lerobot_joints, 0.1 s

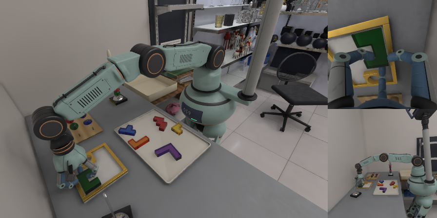R joints 1 70 37 3 69 40, 688 -5 23, -2 5 -100, 74 -67 -5, 30, tips 0 -27 133, 18 10 132, -19 11 132. Torso joints 310. Base. Camera 686 435 542, -55 -61 -57, -74 68 -2
{"j1.pos": 1.5, "j2.pos": 69.9, "j3.pos": 36.9, "j4.pos": 3.3, "j5.pos": 69.4, "j6.pos": 39.7, "grip.pos": 21, "thumb_x.pos": 0.0, "thumb_y.pos": -26.6, "thumb_z.pos": 133.1, "index_x.pos": 18.3, "index_y.pos": 10.0, "index_z.pos": 132.1, "middle_x.pos": -18.9, "middle_y.pos": 10.6, "middle_z.pos": 132.4, "t1.pos": 309.6, "forward.pos": 0.0, "left.pos": 0.0, "turn_left.pos": 0.0}

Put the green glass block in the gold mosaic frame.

{"j1.pos": 1.4, "j2.pos": 70.9, "j3.pos": 35.3, "j4.pos": 3.3, "j5.pos": 70.0, "j6.pos": 39.8, "grip.pos": 11, "thumb_x.pos": 0.0, "thumb_y.pos": -7.7, "thumb_z.pos": 119.9, "index_x.pos": 2.3, "index_y.pos": -3.1, "index_z.pos": 119.1, "middle_x.pos": -2.8, "middle_y.pos": -3.4, "middle_z.pos": 119.3, "t1.pos": 309.7, "forward.pos": -0.1, "left.pos": 0.0, "turn_left.pos": 0.0}
